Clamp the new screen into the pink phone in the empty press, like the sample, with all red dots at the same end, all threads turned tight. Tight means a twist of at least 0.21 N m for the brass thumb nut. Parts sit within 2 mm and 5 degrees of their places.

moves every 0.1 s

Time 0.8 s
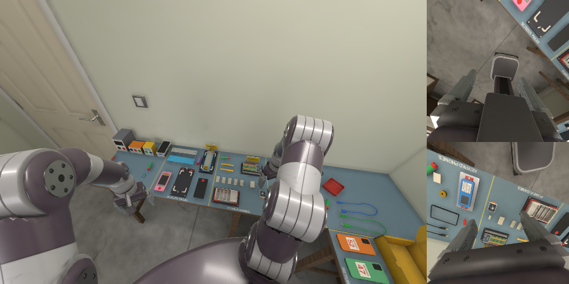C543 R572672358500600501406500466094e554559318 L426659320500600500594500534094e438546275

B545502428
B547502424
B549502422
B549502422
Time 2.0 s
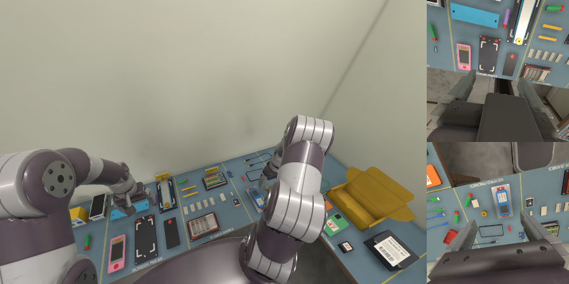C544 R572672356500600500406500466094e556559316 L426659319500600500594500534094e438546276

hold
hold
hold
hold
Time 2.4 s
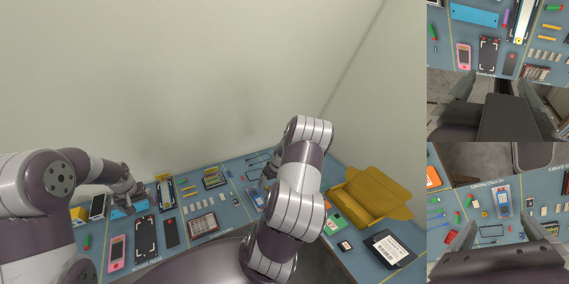C543 R572672357500600500406500466094e555559318 L426658320500600500594500534094e438546278

hold
hold
hold
R500500498500500500476 L500500498500499500497
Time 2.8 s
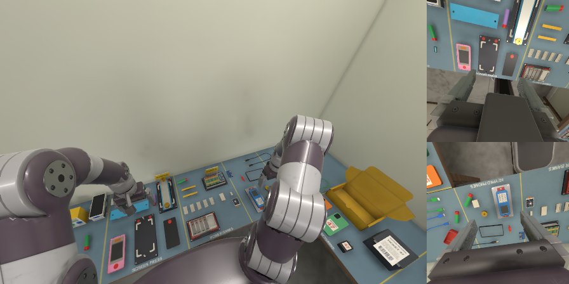C544 R572672357500600500406500466093e555559318 L426659320500600500594500534094e438546278

R502505501500498500500 L498502497500495500500
R504514506500494500466 L494507495500488500496
R510533515500488500500 L488515491500474500500
R515550522500482500500 L483524487500460500500
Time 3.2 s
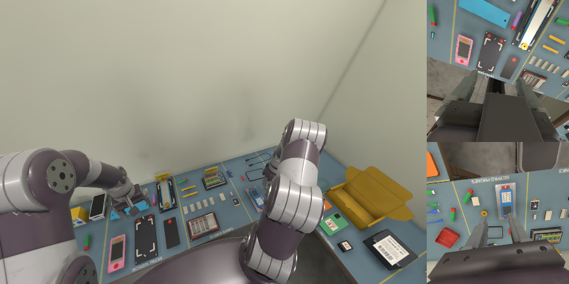C543 R574679361500600500409500458046e558566324 L424662318500600500585500552087e436548280

R519559527501478500500 L480529485500452500500
R520557528501477500500 L479530483500449500500
R518541525501479500500 L479530482500448501500
R515525520501482499500 L478530482500448501500
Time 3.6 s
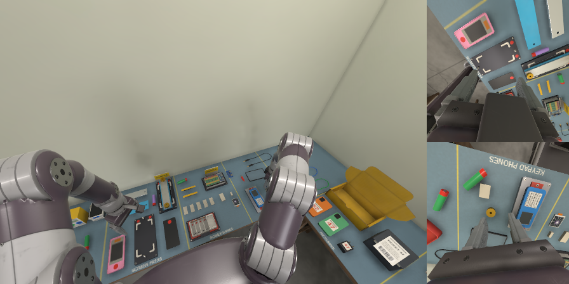C544 R582702372499600499427498431046e565588335 L415675311500600500528500596087e428554284

R509521512502489499500 L477531481500447501500
R503522505502495499500 L477531481500447501500
R501517501 L478531482500448501500
R500509500 L478531483501448501500
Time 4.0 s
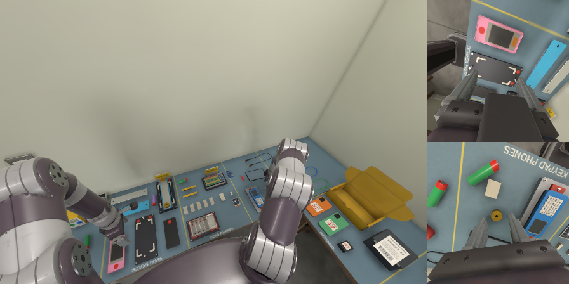C544 R584711376500600500435500424046e567597339 L405690303501600500444501583087e417564287

L478531482500447501500
R499499498500500500500 L477529482500447501500
L477524483500448501500
R500499499 L478517483500448500500
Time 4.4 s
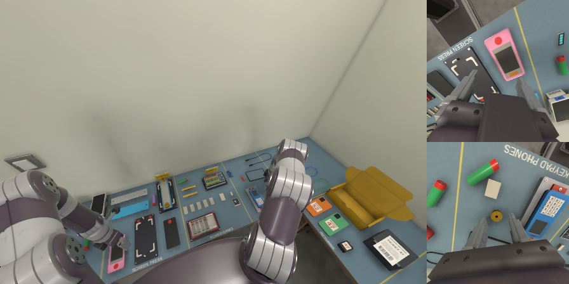C544 R584712376500600500435500424046e568598339 L396702296501600500402501520087e406574287

L480509484501451500500
L482505486501457501500
L488511490500472501500
L495519494499486500500
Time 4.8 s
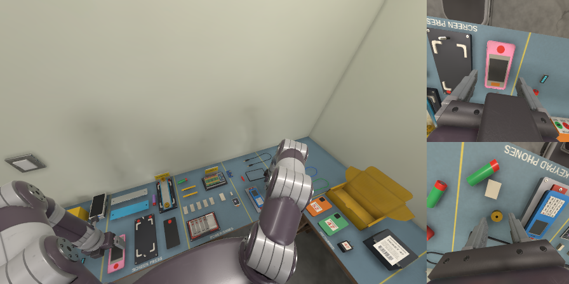C543 R584712376500600500435500424046e568598339 L389707291501600500406501467087e398578284

L498518498
L500511499500499501500
L501505499
hold
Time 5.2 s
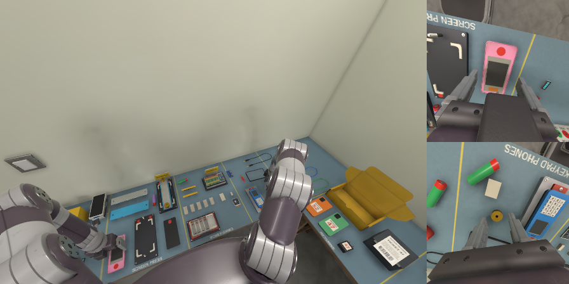C544 R585712376500600500435500424046e568598339 L389711291500600500406500465087e396584285

hold
hold
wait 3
R500498498 L500499498
hold
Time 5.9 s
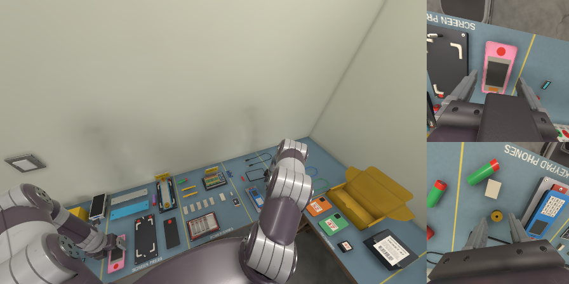C544 R584711376500600500435500424046e568598339 L389711291500600500406500465087e396584285

L499499498
hold
hold
R501501499 L502502499
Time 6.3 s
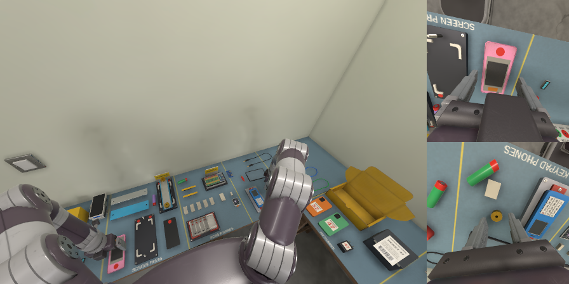C544 R585711376500600500435500424046e568597339 L389711290500600500406500465087e396584285

R502504500500501500494 L503505499500500500494
R502510500 L502511500
R501515500500500500493 L501515499
R500514499 L500514499
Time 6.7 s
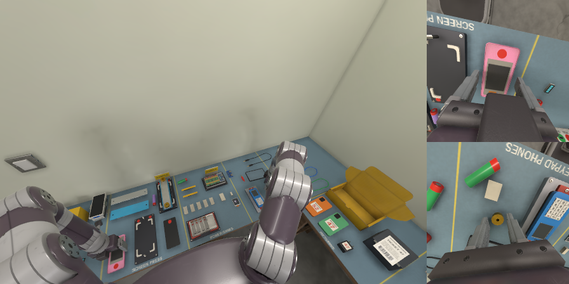C544 R585715376500600500434500424039e568602340 L390714291500600500406500465081e396588285

R500509499 L500510499
L500505499
hold
hold
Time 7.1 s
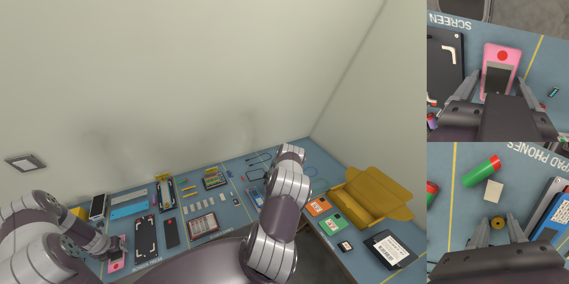C544 R585718376500600500435500424039e569604340 L390718290500600500406500465081e397591285

R499499499501500500482 L500499499501500500481
hold
R500499499
hold
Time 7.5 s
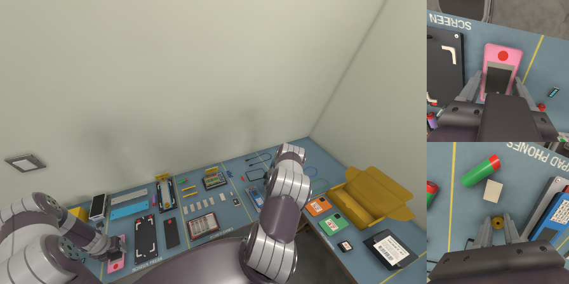C544 R585718376500600501435500424026e569604340 L390718290500600500406500465068e398591284

R500499499500500500494 L500500499500500500494
hold
hold
hold
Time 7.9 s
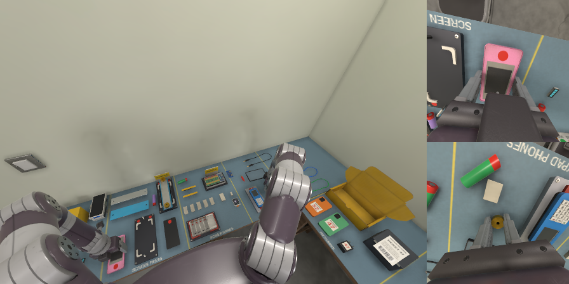C544 R585718376500600501435500424026e569604340 L390718290500600500406500465068e398591284

R500494499 L500494499
R500488499 L500487500
R500475499 L502478501
R500464499 L505473500500502500500
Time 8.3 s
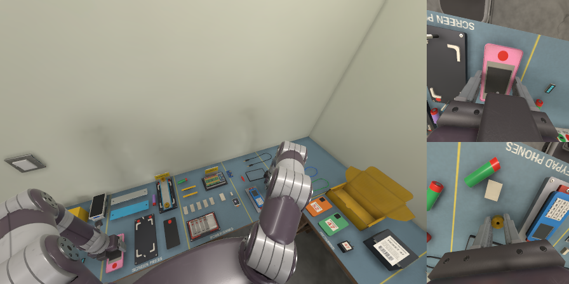C544 R585715376500600501435500424026e568599339 L390715291500600500406500465068e398586284

R498458499 L507478502500509500500
R493458497499497500500 L510488504500516499500
R481457494499487500500 L511496506500527499500
R469457490499475500500e489478493 L510498506500536500500e507499509
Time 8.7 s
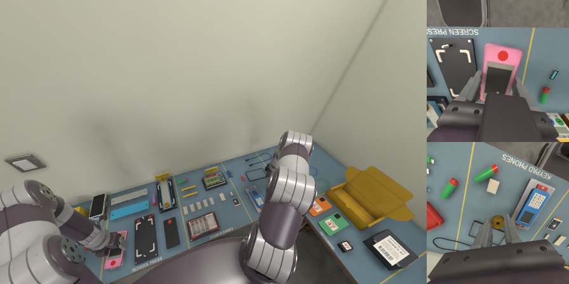C544 R581696375500600501441501419026e564584335 L394707293500600500401500488068e402580285

R459460487500462501500e486482490 L510499505500540500500e505499512
R452465486500452500500 L510499505500542500500
R449476484500447500500 L511499506500542500500
R449488484500444501500 L511499506500542500500
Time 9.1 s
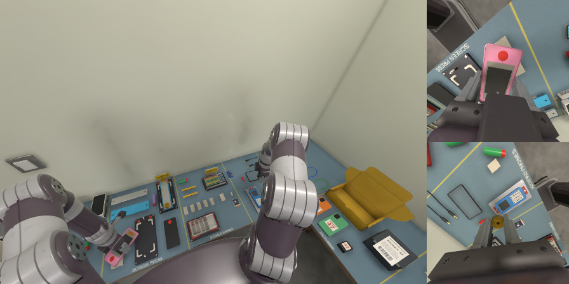C544 R565683370501600501492501400026e552571328 L398708295500600500409500541068e405581290

R451497485499443501500 L511499506500542500500
R451499485499442501500 L512499506500542500500
R450499484500442501500 L512499505500542500500
R450499485500443501500 L512500505500542500500
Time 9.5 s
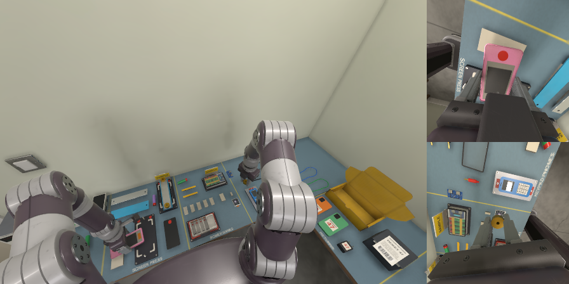C544 R542682363501600500576500435026e540567324 L404708299500600500458500591068e410580291

R451499485500450501500 L512500505500542500500
R454500486499459501500 L512499506500542500500
R465499489499473501500 L512499506500542500500
R477499492500486501500 L512499506500542500500
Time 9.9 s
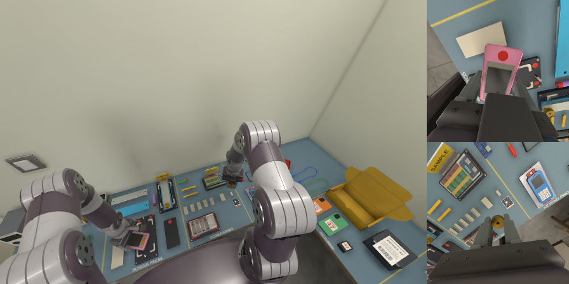C544 R524682358501600500599499488026e529565322 L409708302500600500520500598068e415581294

R488500495500494501500 L512499506500542500500
L512499506500542500500
L512499506500541500500
L511499506500539500500
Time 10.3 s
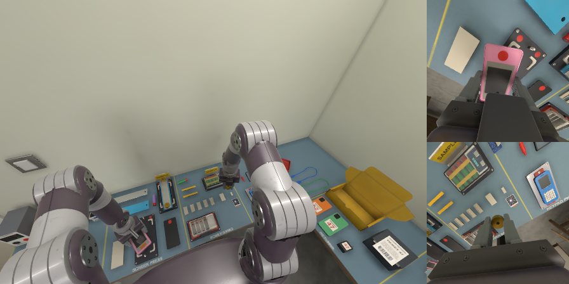C544 R520682357500600500600500494026e528565322 L414708305500600500574500567068e419581296

L509500504500532500500
L506500502500523500500
L503500501500513500500
L502500500500505500500
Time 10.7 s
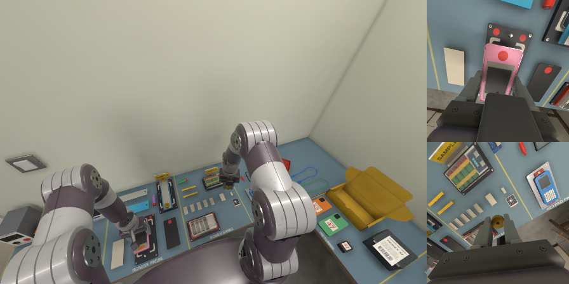C544 R520682357500600500600500493026e528565322 L417708307500600500593500537068e421581298

hold
hold
hold
L500499499500500500500
hold
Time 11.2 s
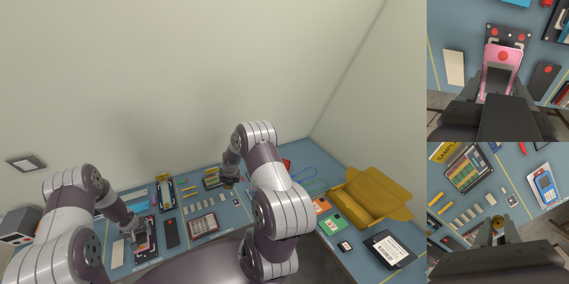C544 R520682357500600500600500493026e528565322 L417708307500600500594500535068e421581298

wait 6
L501499499
hold
hold
hold
L502501500
L503504501
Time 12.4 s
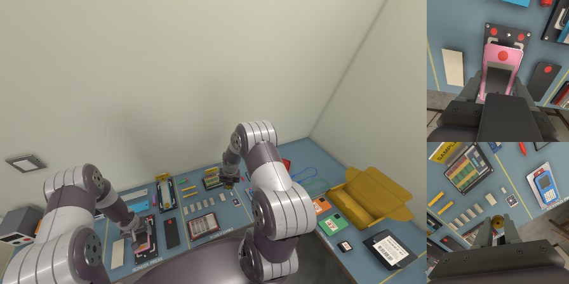C544 R520682357500600500600500493026e528565322 L418709307500600500594500535068e422581298

L503509502
L503515502
L502518500
L501516499
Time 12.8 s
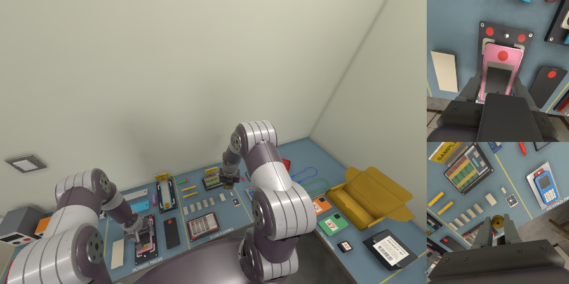C544 R520682357500600500600500493026e528565321 L418716308500600500594500535068e423588299

L500511499
L500505500
L501501499
L501500499
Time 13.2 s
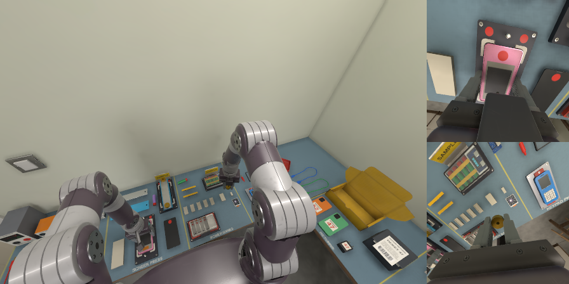C543 R520682357500600500600500493026e528565322 L418718308500600500594500535068e423591299

hold
hold
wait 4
L501499499500500500510
L501499499500500500508
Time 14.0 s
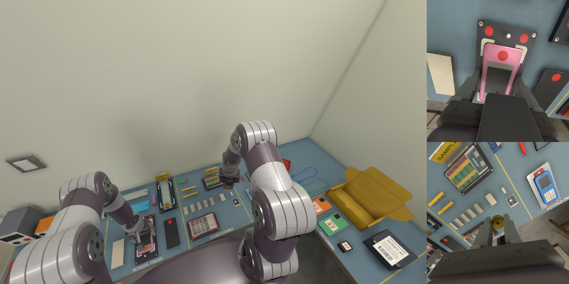C544 R520682357500600500600500493026e528565322 L418718308500600500594500535077e423591300

hold
L500493500
L501485499
L506474500
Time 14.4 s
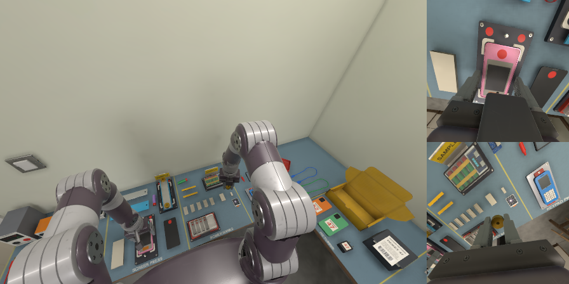C544 R520682357500600500600500493026e528565322 L419714308500600500594500535076e423588299

L515467500501500500504
L532475503
L549489505500500500504
L557498505
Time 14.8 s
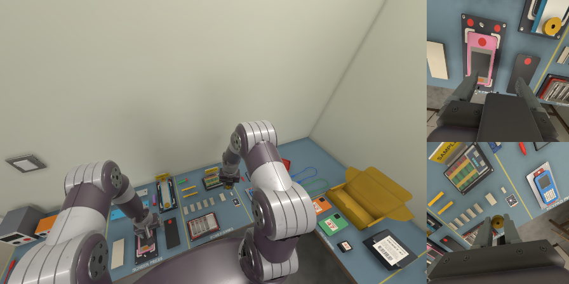C543 R520682357500600500600500493026e528565322 L434705310499600500594501535084e434578300

L556502505
L541512503
L523522501
L510524500
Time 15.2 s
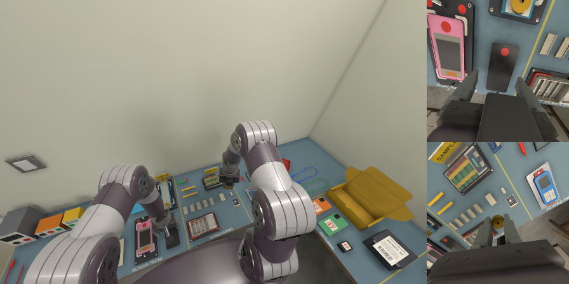C544 R520682357500600500600500493026e527565322 L447710312499600500594501535084e448583302

L503519499
L500511498
hold
hold
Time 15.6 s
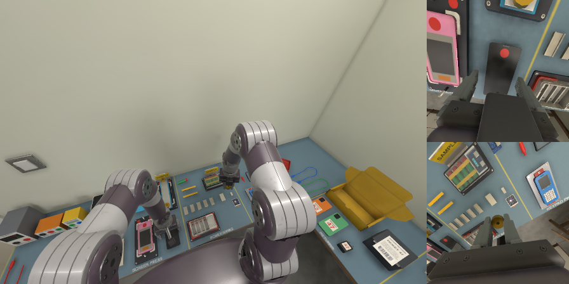C544 R520682357500600500600500493026e527565322 L449716312499600500594500535084e449589302

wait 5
L499500499
hold
hold
hold
L501501501500500500495
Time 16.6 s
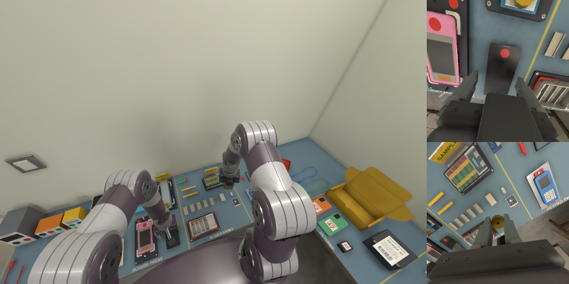C544 R520682357500600500600500493026e527565322 L448716312500600500594500535084e449589302

L502503502500500500492
L502506502
L501508501
L500505500
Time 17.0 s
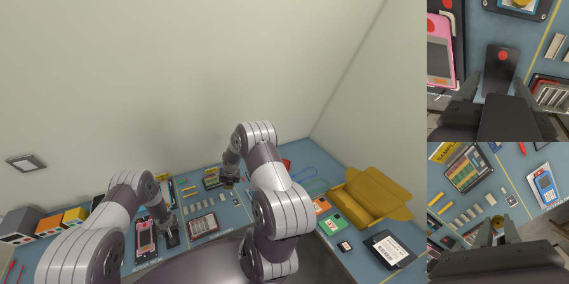C544 R520682357500600500600500493026e527565322 L449718313499600500594501535076e449591303

L500502499
hold
hold
L500499499500500500482
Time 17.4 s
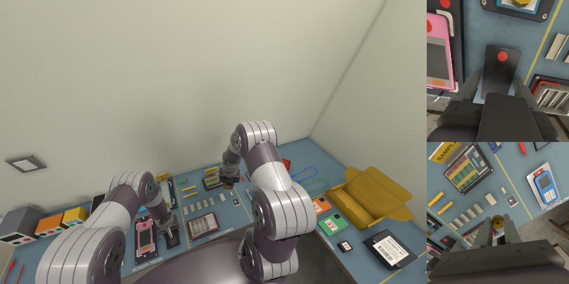C544 R520682357500600500600500493026e527565322 L449719313500600500594500535076e449592303

hold
hold
hold
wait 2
L499491499
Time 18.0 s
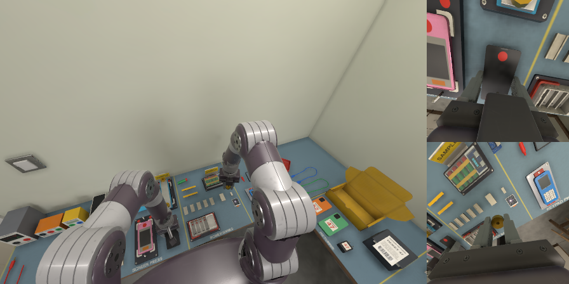C544 R520682357500600500600500493026e527565322 L449719313500600500594500535064e449592303

L496482498
L483475495
L468473493
R499498499 L452482490
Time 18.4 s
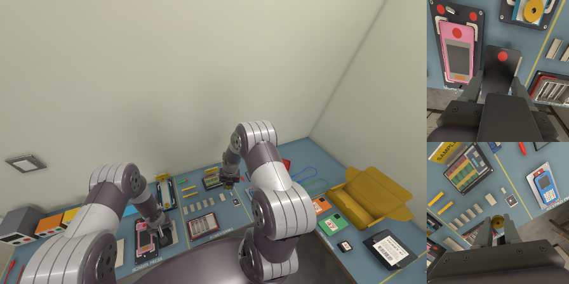C544 R520682357500600500600500493026e527565322 L440709311500600501594500535064e443583302

L443493489
L445499490
L455500491
L472500494
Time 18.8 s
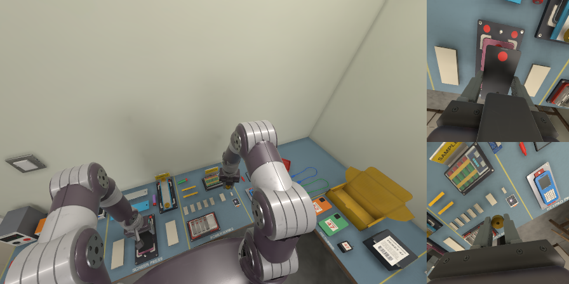C544 R520682357500600500600500493026e528565321 L420708307501600500594499535064e425581299

L488500497
L497500500
L500500500
hold
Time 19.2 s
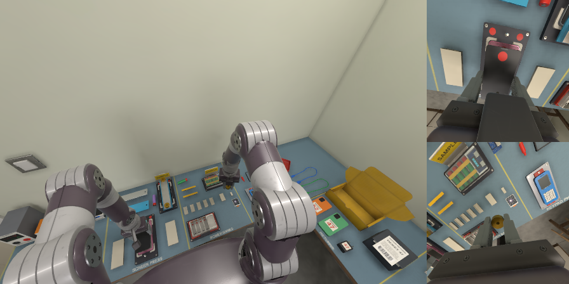C544 R520682357500600500600500493026e527565321 L418709307499600500594500535064e422582298

hold
hold
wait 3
L501501500
L501503501
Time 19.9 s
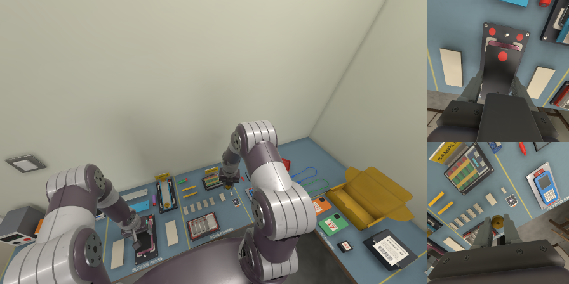C544 R520682357500600500600500493026e528565322 L418709308500600500594500535064e422582299

L502508502
L502512501
L501514500500501500500
L500513500
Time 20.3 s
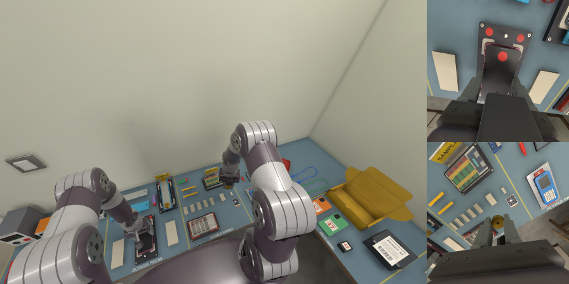C544 R520682357500600500600500493026e528565321 L418715308500600500594500534064e423587300

L500509500
L500505499
hold
hold
hold
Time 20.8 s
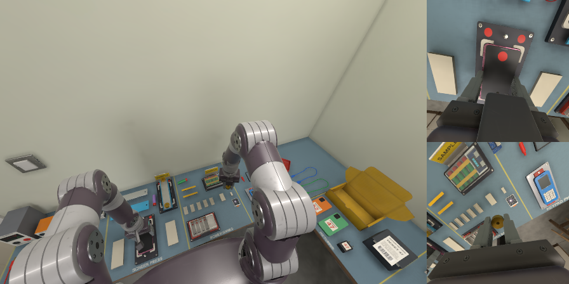C544 R520682357500600500600500493026e527565322 L418716308500600500594500534064e422589300

L499500498500499501500
hold
hold
L499500499500500500510
